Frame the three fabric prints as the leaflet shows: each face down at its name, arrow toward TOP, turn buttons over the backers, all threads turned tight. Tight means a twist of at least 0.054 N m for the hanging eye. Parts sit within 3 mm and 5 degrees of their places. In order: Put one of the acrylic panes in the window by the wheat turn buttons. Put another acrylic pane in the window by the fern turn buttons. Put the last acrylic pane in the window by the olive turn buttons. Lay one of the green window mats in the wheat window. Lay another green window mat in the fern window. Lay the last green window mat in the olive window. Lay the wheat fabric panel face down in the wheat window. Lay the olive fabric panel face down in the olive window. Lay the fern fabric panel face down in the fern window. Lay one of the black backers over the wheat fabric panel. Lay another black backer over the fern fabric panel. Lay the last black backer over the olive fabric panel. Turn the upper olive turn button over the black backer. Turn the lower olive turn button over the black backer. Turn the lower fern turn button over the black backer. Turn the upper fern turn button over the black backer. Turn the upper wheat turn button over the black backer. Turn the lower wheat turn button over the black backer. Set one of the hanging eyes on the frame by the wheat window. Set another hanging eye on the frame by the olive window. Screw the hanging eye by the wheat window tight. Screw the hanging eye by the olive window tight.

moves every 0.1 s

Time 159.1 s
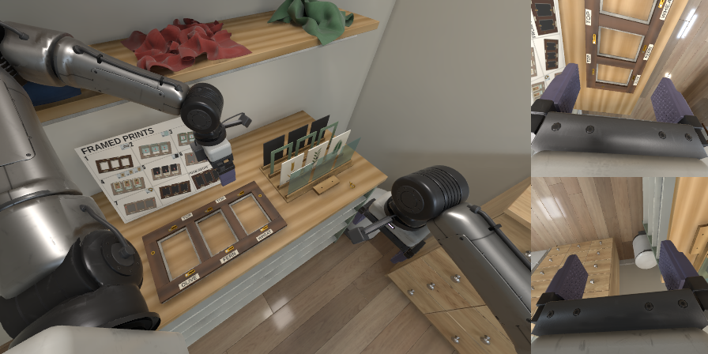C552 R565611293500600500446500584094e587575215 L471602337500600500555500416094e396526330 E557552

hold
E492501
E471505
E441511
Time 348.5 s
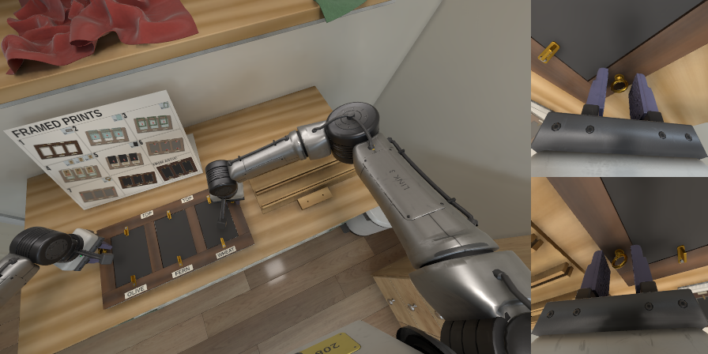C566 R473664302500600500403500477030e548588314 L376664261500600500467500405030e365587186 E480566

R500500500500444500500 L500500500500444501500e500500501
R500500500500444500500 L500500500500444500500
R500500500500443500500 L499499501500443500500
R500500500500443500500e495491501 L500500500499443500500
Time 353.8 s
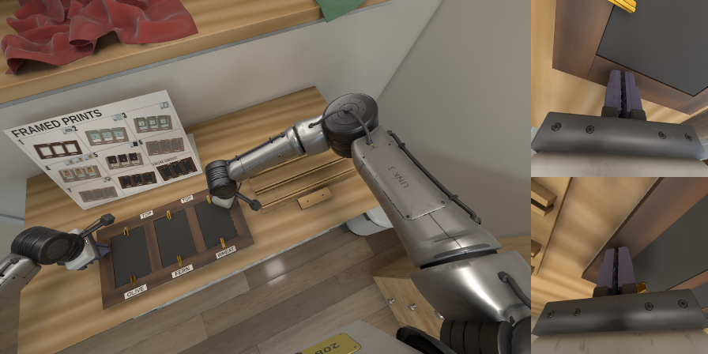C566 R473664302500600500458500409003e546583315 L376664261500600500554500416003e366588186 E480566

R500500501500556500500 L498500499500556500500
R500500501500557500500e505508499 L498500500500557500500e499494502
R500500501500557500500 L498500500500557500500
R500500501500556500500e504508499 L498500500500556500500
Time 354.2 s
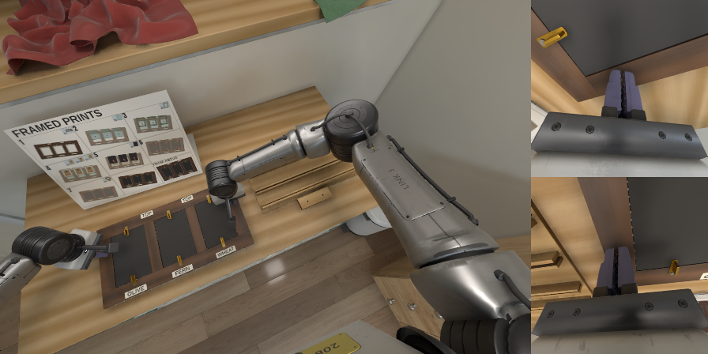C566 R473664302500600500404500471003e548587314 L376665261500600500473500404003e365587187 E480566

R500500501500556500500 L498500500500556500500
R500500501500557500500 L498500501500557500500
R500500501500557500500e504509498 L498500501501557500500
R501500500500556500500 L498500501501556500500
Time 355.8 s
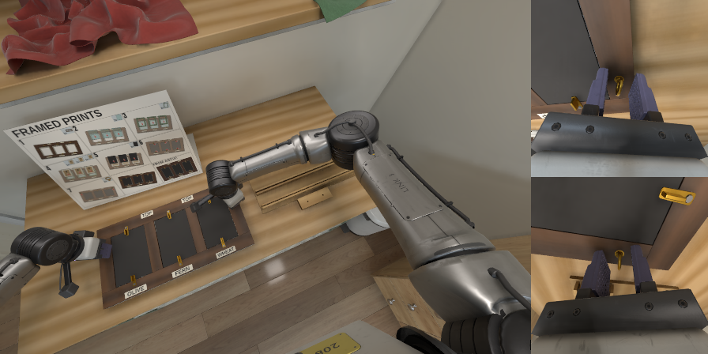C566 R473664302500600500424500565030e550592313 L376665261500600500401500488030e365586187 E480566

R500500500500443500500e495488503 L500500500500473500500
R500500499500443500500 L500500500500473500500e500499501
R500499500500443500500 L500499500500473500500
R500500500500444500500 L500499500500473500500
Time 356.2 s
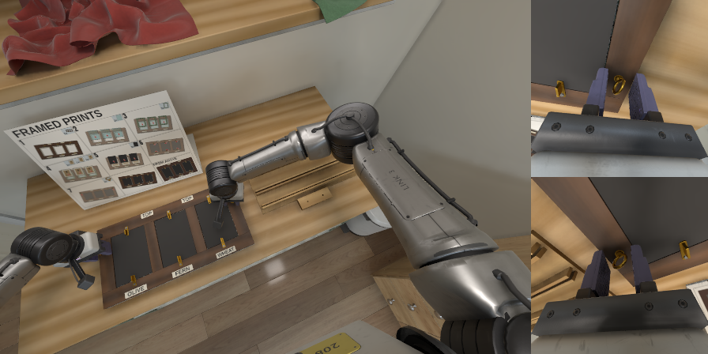C566 R473664302500600500401500487030e548588314 L376665261500600500414500449030e365586187 E480566

R500500500500444500500e496490502 L500501500500472500500
R500500500500444500500 L500500500500472500500
R500500500500443500500 L500500500500473500500
R500500500500443500500e496490501 L500500500500473500500
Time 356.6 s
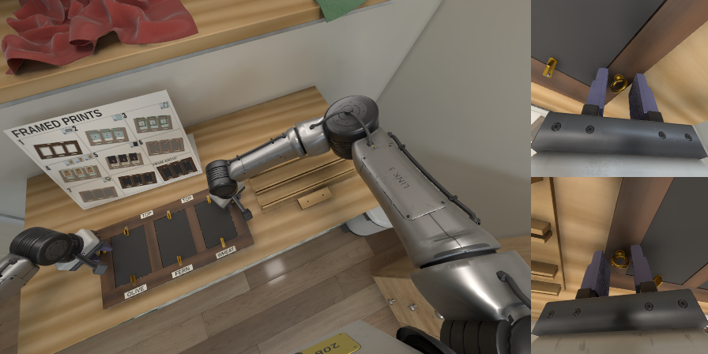C566 R473664302500600500444500417030e546584315 L376664261500600500441500419030e365586186 E480566

R500500500500444500500 L501500500500473500500
R499499500500444500500 L500500501500473500500
R500500500500444500500e495493500 L500500500500473500500
R500500500500443500500 L500500500499473500500
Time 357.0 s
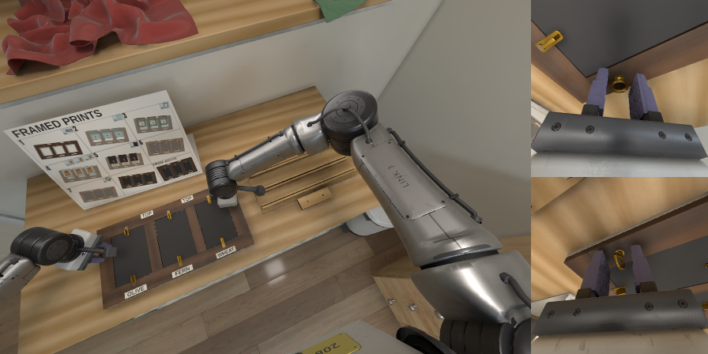C566 R473664302500600500524500403030e544580315 L376665261500600500479500402030e366587186 E480566

R500500500500444500500 L500500500499473500500
R500500500500444500500e495493500 L500500500500472500500
R500500500500443500500 L500500500500472500500
R500500500500443500500 L500500500500473500500
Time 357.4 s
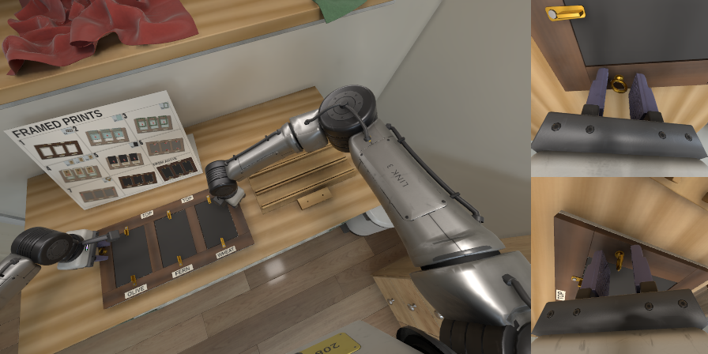C566 R473665302500600500588500453030e543578315 L376665261500600500520500402030e366588186 E480566

R500500500500444501500e496494500 L500500500500473500500
R500500500500444500500 L500500500500473500500e499498501
R500499500500443500500 L500500500500473500500
R500499500500443500500 L499499500500473500500
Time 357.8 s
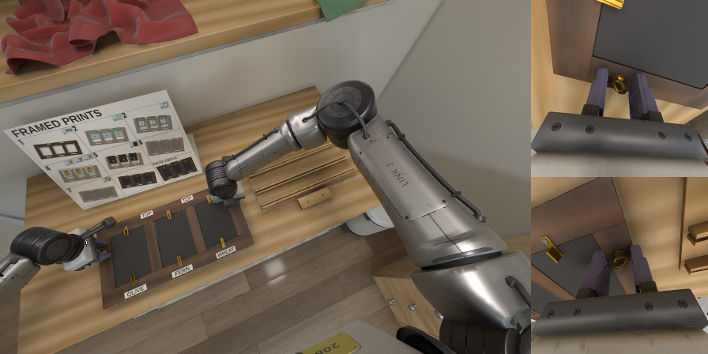C566 R473664302500600500594500535030e541575315 L376664261500600500557500418030e366587186 E480566

R501500500500444500500e498493500 L500500500500472500500
R500501500500444500500 L500500500499472500500
R499500501500444500500 L500500500499473500500
R500500500500443500500e499495500 L500500500500473500500
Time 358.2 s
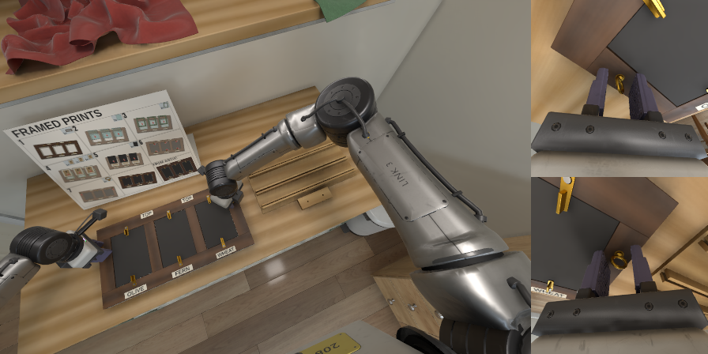C566 R473664302500600500537500593030e540573315 L376664261500600500585499448030e366588186 E480566

R501500499500447500500 L500500500500475500500
R500500499500467500500 L500500500500484500500
R499500500500488500500
hold
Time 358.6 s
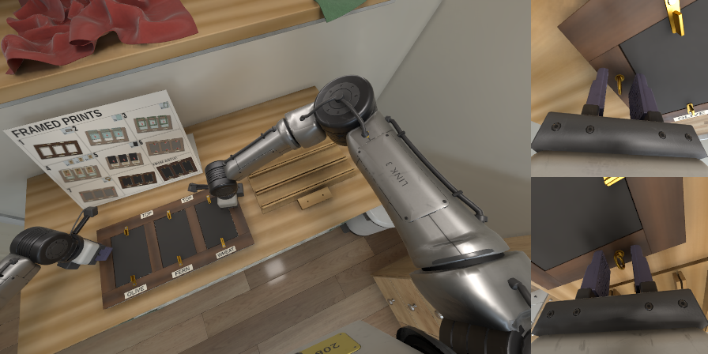C566 R473664302500600500487500599030e540572315 L376665261501600500595499470030e366588186 E480566

hold
R500500500500500500497 L500500500500500500497
hold
hold
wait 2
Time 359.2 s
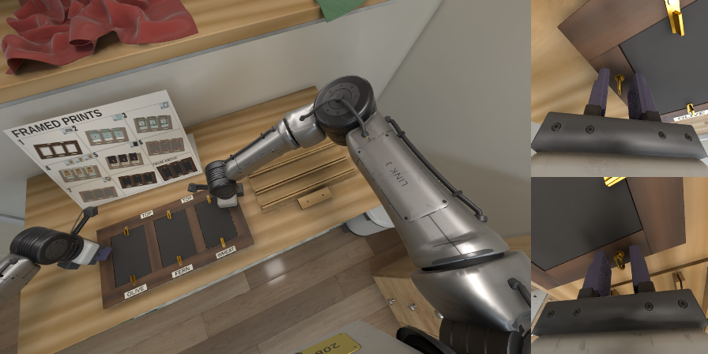C566 R473664302500600500487500599027e540572315 L376665261501600500595499470027e366588186 E480566

R500500500500500500497 L500500500500500500497
hold
R500500500500500500497 L500500500500500500497
hold
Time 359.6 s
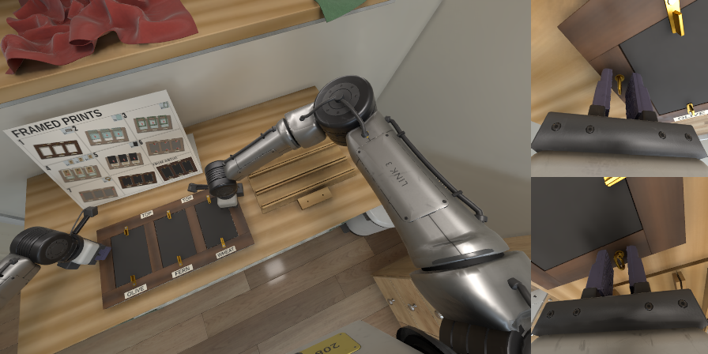C566 R473664302500600500487500599021e540572315 L376665261501600500595499470021e366588186 E480566

R500500500500500500497 L500500500500500500497
hold
R500500500500500500497 L500500500500500500497
hold
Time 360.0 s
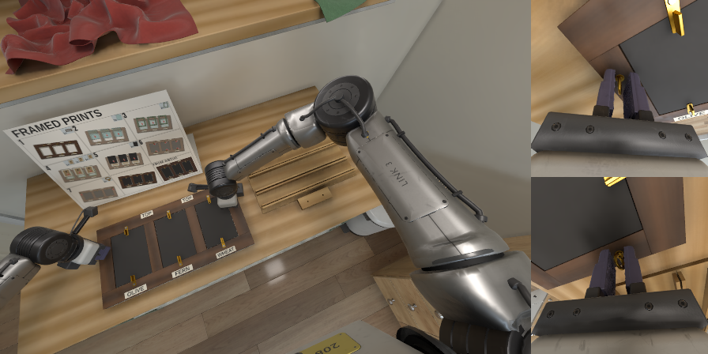C566 R473664302500600500487500599015e540572315 L376665261501600500595499470015e366588186 E480566

R500499500500500500497 L500500500500500500497
hold
R500500501500500500497 L500500500500500500497
hold
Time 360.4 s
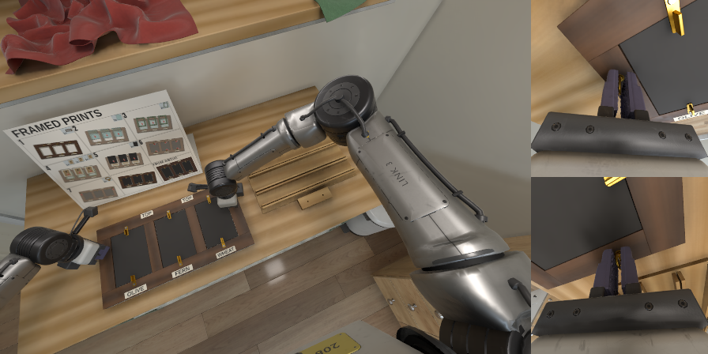C566 R473664302500600500487500599009e540572315 L376665261501600500595499470008e366588186 E480566

R500500500500500500497 L500500501500500501497
R500500500
hold
R500500500500504500500 L500500501500501500500
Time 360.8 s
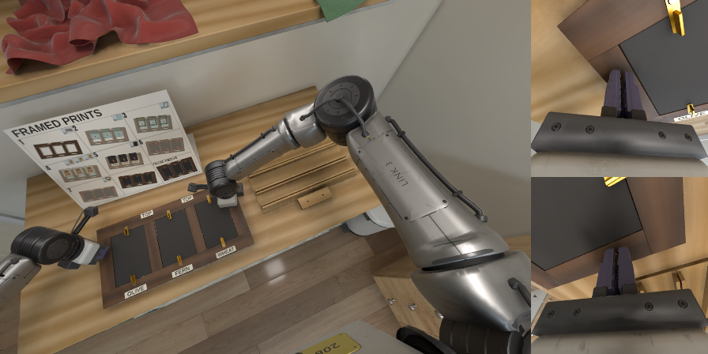C566 R473664302500600500487500599004e540572315 L376665261500600500595500470004e366589186 E480566

R500500500500525500500e500500500 L500500501500507500500
R500500500500547500500 L500500501500513500500
R500500500500557500500e501503500 L500500501500516499500
R500500500500559500500 L500500501500516499500
